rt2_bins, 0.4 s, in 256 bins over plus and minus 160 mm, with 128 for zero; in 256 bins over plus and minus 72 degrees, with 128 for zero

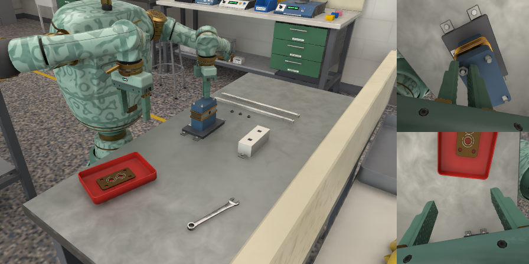R 451 -244 211, 0 0 -100, -100 -4 0, 74. L 432 135 125, 0 0 -100, 77 -64 0, 13. Base. Camera 1073 -790 629, -51 69 -51, 81 59 0

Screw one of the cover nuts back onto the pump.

0 128 128 128 128 128 128 84 128 128 128 128 128 125 254 128 128 128
